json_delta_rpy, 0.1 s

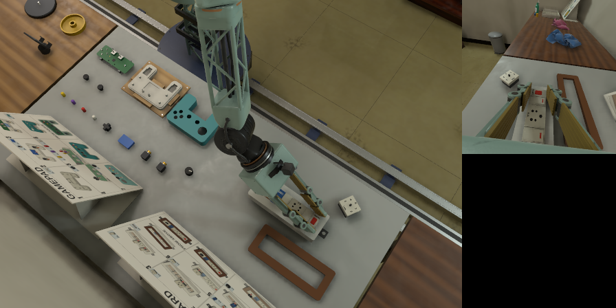R 921 -582 69, 77 0 -64, -1 -100 0, 44. Base. Camera 925 -903 1124, -26 30 -92, 80 60 -3

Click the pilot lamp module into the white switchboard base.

{"arm": {"position": {"x": 0.1, "y": 0.0, "z": 1.0}, "grip": 0.20}}
